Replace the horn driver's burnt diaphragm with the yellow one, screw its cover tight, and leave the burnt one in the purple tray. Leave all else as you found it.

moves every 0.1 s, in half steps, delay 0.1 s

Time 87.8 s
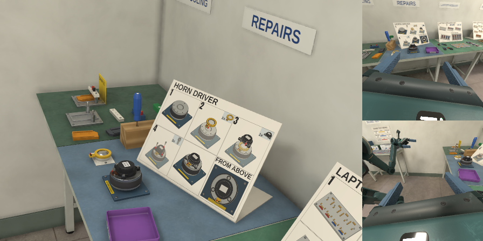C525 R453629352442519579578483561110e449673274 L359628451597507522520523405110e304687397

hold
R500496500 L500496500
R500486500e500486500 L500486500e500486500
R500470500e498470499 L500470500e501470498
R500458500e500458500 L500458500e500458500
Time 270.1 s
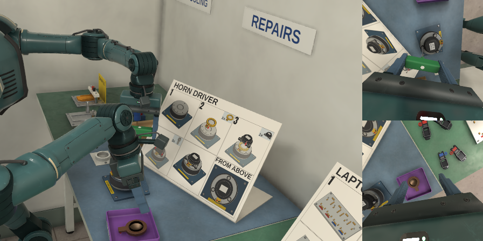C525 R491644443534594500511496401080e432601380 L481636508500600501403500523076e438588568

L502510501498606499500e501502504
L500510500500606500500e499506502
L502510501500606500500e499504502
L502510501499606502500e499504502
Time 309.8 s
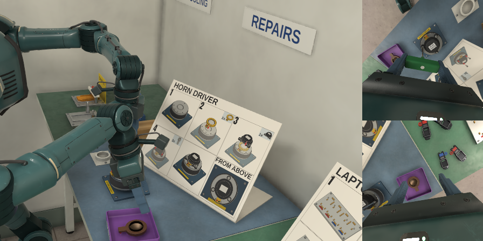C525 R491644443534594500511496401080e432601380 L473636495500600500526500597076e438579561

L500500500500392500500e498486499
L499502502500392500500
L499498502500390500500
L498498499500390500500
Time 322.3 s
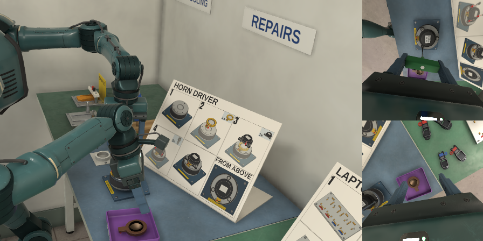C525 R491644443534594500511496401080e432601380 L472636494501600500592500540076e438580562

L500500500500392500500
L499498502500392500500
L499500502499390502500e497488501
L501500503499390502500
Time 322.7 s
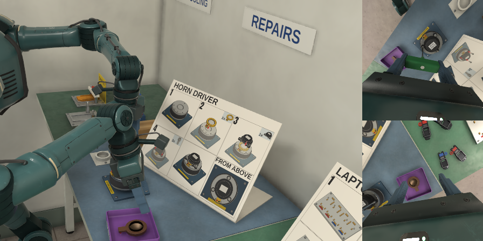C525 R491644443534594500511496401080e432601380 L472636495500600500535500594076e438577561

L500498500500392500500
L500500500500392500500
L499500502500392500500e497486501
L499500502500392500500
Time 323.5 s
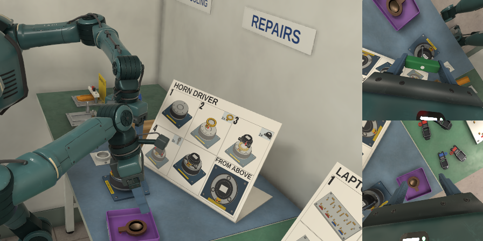C525 R491644443534594500511496401080e432601380 L472636495500600500410500543076e437574561

L500506500
L500506500
L500504500
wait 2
L500506500500508500500
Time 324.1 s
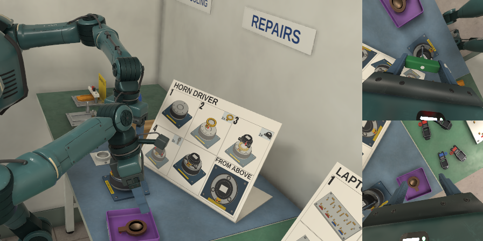C525 R491644443534594500511496401080e432601380 L472637495500600500409500542076e437575561

L500510500500520500500e501500498
L500512500500554500500e500502500
L500512500500588500500
L502512501500604500500
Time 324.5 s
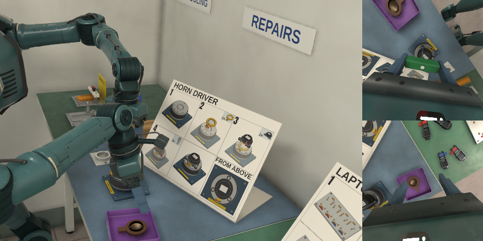C525 R491644443534594500511496401080e432601380 L472637495500600500424500565076e437575561

L502512501500608500500
L503512499500610500500e502514501
L503510499500608500500e503512499
L501510498500608500500e501512503
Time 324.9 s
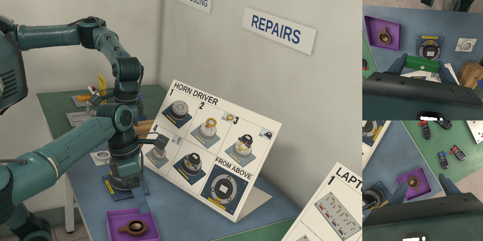C525 R491644443534594500511496401080e432601380 L472637495500600501493499600076e438577561

L501510498498610499500e501510504
L501510498498610499500
L501510498498608499500
L501510498500608500500
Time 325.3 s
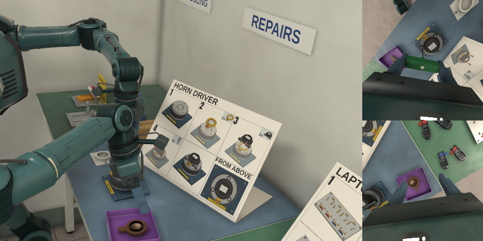C525 R491644443534594500511496401080e432601380 L472637495501600500566499575076e438579561

L501510498500610500500e502512501
L501510498498610499500e501508503
L498510499497610501500e501510504
L498510499498608499500e501508503
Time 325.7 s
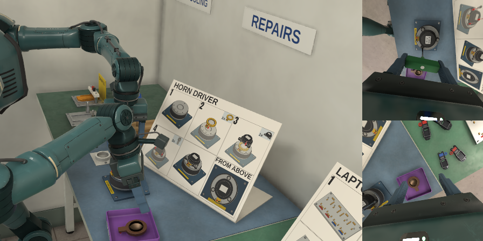C525 R491644443534594500511496401080e432601380 L472637494501600500600499505076e438580562

L499510497500610500500
L499510497500610500500
L498510499499608502500
L498510499497610501500e501510503
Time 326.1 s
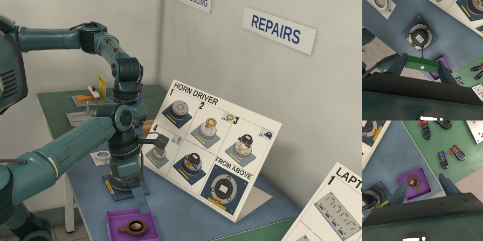C525 R491644443534594500511496401080e432601380 L472637494501600500580500440076e438581561

L497510501497610501500e501506504
L498510499499610502500e499506502
L498510499499610502500e499508502
L497510501500608500500
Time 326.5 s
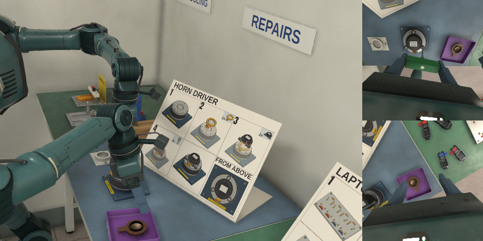C525 R491644443534594500511496401080e432601380 L472637494500600500503500400076e438582562

L497510501500608500500
L499510502499610502500
L499510502499602502500e503506499
L499504502499564502500
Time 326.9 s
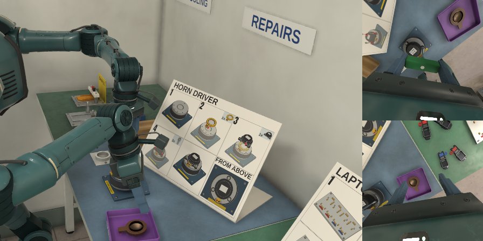C525 R491644443534594500511496401080e432601380 L472637495500600500431500428076e438584562

L500498500500526500500
L500496500
L500494500499494502500
L500494500499454502500
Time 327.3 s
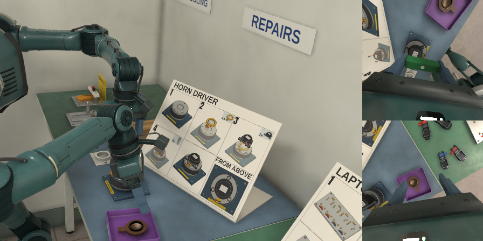C525 R491644443534594500511496401080e431600380 L472637495500600500418500442076e438583562

L498496499502414501500
L499500497502396501500e499492497
L499500497500392500500
L500498500500392500500
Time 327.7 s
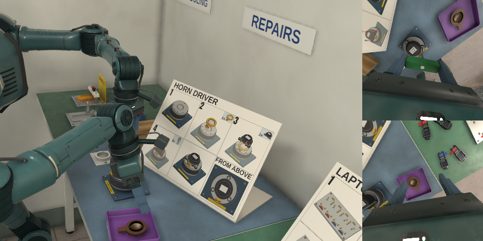C525 R491644443534594500511496401080e432601380 L472636495499600500467500406076e438582562

L502498501500392500500e500496500
L501500498500392500500
L501500498500392500500e498488499
L501500498502392501500
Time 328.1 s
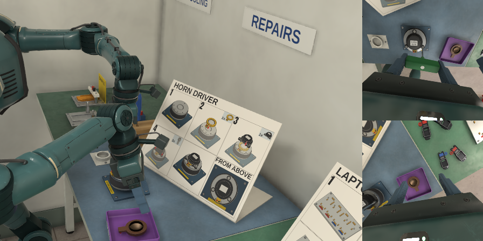C525 R491644443534594500511496401080e432601380 L472636494500600499545499411076e438581562

L502500501501392503500
L500500500500392500500
L500500500500390500500e499492502
L502500501500390500500
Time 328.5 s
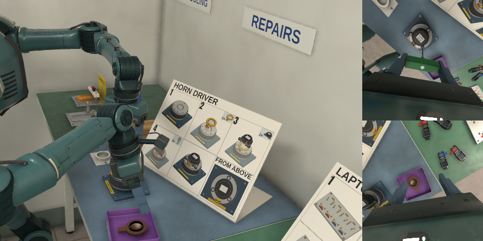C525 R491644443534594500511496401080e432601380 L472636494500600500596500470076e438580562

L502500501500392500500
L500500500500392500500e499488497
L500498500500392500500
L500498500499390502500
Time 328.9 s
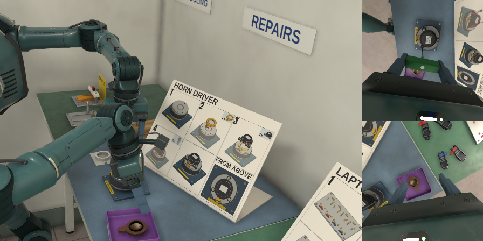C525 R491644443534594500511496401080e432601380 L472636494501600500592499539076e438579562

L500500500499390502500
L501500503500392500500e498486499
L499500502500392500500
L499500502500390500500
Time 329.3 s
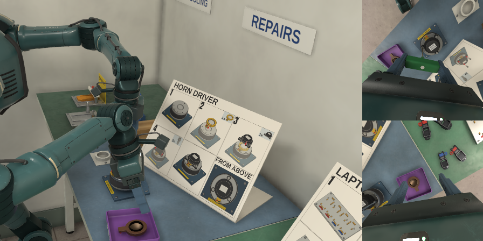C525 R491644443534594500511496401080e432601380 L472636495501600500526500597076e437576561

L499500502500392500500e499490497
L500500500500392500500
L500500500500392500500
L497500501499390502500e499486497
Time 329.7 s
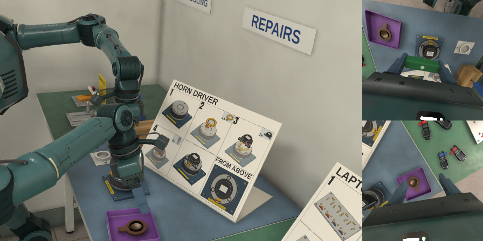C525 R491644443534594500511496401080e432601380 L472636495500600500448500585076e437574561

L497498501500398500500
L500500500500436500500
L500504500
L500506500
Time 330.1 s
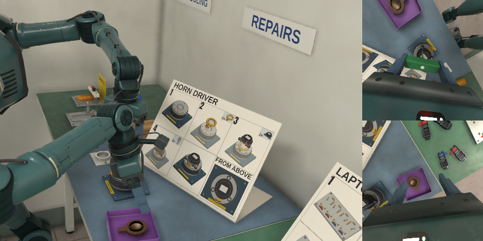C525 R491644443534594500511496401080e432601380 L472636495500600500409500542076e437573561

L500508500500500500500
hold
hold
L500508500500508500500
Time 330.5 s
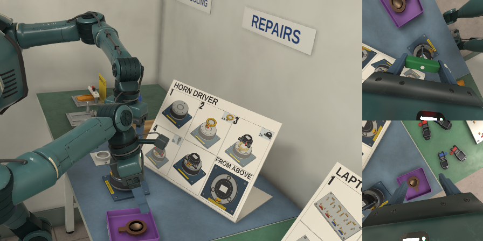C525 R491644443534594500511496401080e432601380 L472637495500600500409500542076e437573561

L500510500500520500500
L500512500500552500500
L500512500500584500500e502510501
L502510501500598500500
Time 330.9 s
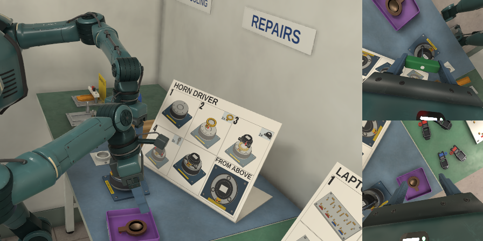C525 R491644443534594500511496401080e432601380 L472637495500600501423500564076e437574561

L502510501500602500500
L502510501500604500500
L500510500500604500500e501512503
L501510498500604500500e502512501
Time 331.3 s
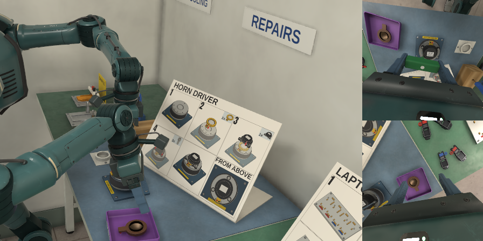C525 R491644443534594500511496401080e432601380 L472637495501600500487500599076e437576561

L501510498500604500500e502512501
L501510498500604500500e502512501
L501510498499602502500e502516501
L501510498499602502500e502516501
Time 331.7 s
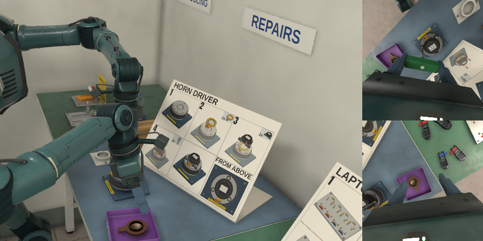C525 R491644443534594500511496401080e432601380 L472637495501600501559499581076e438578561

L498510499498604499500e501510504
L498510499498604499500e500508506
L499510497500604500500
L499510497499604502500
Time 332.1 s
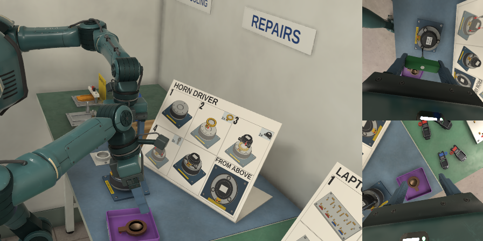C525 R491644443534594500511496401080e432601380 L472637495501600500596499528076e438579562

L498510499499602502500
L498510499499602502500e502512501
L498510499500604500500e499504502
L498510499500604500500
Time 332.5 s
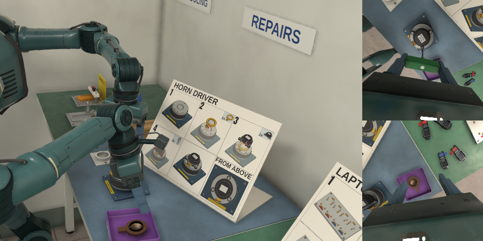C525 R491644443534594500511496401080e432601380 L472637494501600500590500456076e438581562

L498510499499600502500
L498512499499578502500
L497514501499554502500
L497516501499542502500
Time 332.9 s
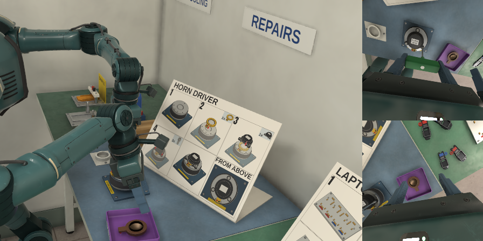C525 R491644443534594500511496401080e432602380 L472637494501600500538500408076e438582562

L498516499499540502500e499502502
Re500492500 L498516499499540502500e500502500
L498516499499540502500
L498516499499540502500
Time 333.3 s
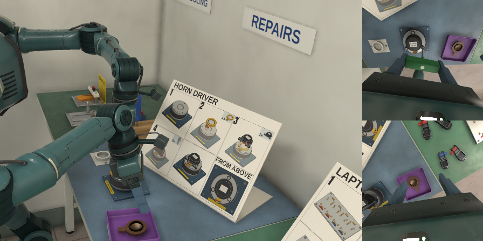C525 R491644443534594500511496401080e432600380 L472637495500600500511500401076e438582562

L498516499499540502500
L498516499499540502500
L497516501499540502500
L497516501499540502500
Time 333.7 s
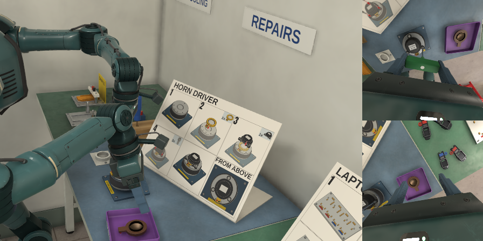C525 R491644443534594500511496401080e432601380 L472637495500600500483500402076e438583562

L498516499499538502500
L498516499501538503500
L500516500501538503500
L499516502499524502500
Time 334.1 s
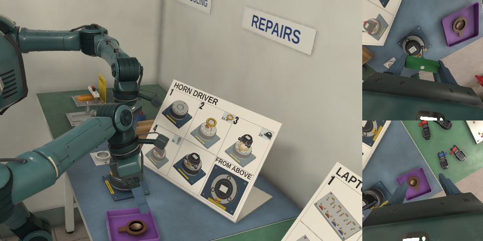C525 R491644443534594500511496401080e432601380 L472637495500600500457500410076e438583562

L497516501499510502500
hold
hold
L498502499
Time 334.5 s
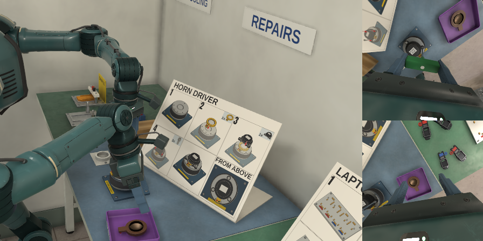C525 R491644443534594500511496401080e432601380 L472637495500600500450500413076e438584562

L500488500499498502500e498484499
L498482499499478502500e497480501
L498480499500452500500
L500480500502424501500
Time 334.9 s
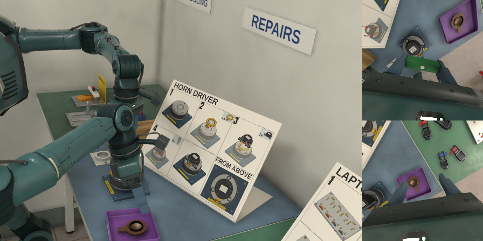C525 R491644443534594500511496401080e432601380 L472634495500600499466499406076e438581562

L502480501502402501500
L499478502500390500500
L496480505500390500500e498480506
L497486509500390500500e497478509
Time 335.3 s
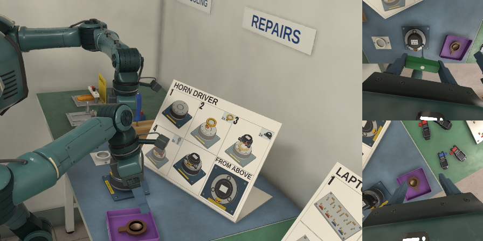C525 R491644443534594500511496401080e432601380 L471630495500600499541500409076e438578563

L496492511502388501500e496484511
L495498515499388502500e497490514
L493500514499390502500e497490516
L495500515500390500500e494486517
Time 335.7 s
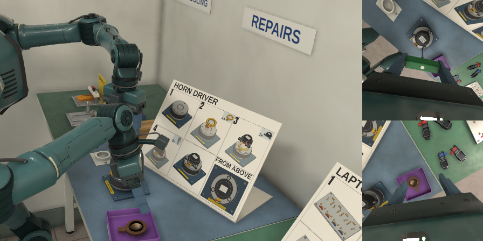C525 R491644443534594500511496401080e432600380 L470629498500600499595500468076e437575566

L494498517502388501500
L492500516501388503500
L494500517499390502500e495486515
L494500517500390500500
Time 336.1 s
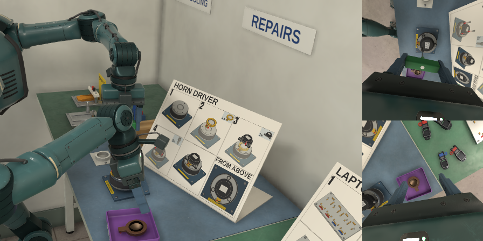C525 R491644443534594500511496401080e432601380 L469629501500600500588500548076e436572569

L492498516500388500500
L492500516500388500500e493482514
L494500517502388501500e492478512
L492500516502388501500e492482512
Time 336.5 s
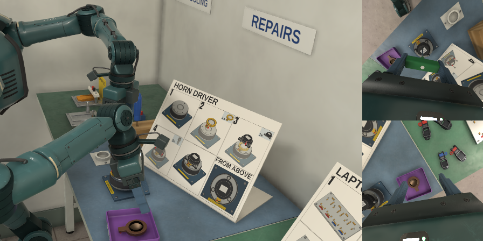C525 R491644443534594500511496401080e432600380 L467629505500600500524500597076e434568572

L492500516500390500500e490482516
L492502516500390500500e491482514
L493506514500388500500e492482510
L492508510499388502500e494484506
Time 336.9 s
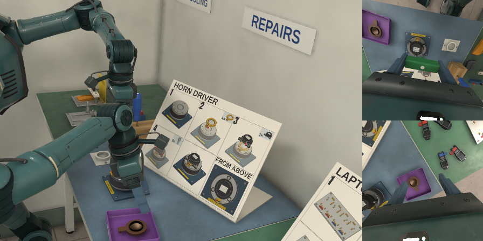C525 R491644443534594500511496401080e432600380 L466630508500600501445499584076e432564575

L495510507500390500500e493484502
L497512503500390500500e495484496
L498514499500392500500e496484494
L498514499500412500500
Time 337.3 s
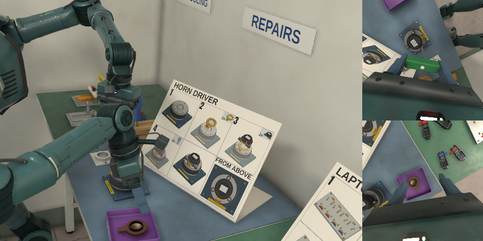C525 R491644443534594500511496401080e432600380 L465632509500600500402500518076e431561574

L498514499500436500500
L500512500500466500500
L500508500500488500500
L500504500
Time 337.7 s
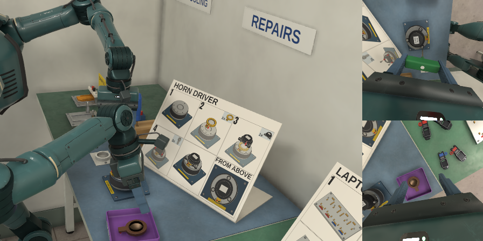C525 R491644443534594500511496401080e432600380 L465635509500600500401500488076e431561574

hold
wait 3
L500502500
L502504501
L502504501
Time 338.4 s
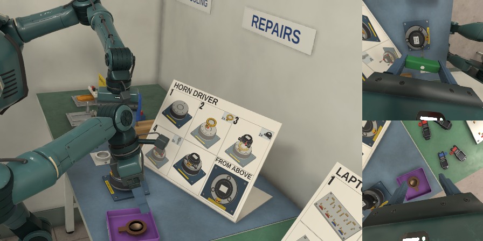C525 R491644443534594500511496401080e432600380 L465635509500600500401500488076e431561574

L500504500
L500506500
L500506500
hold
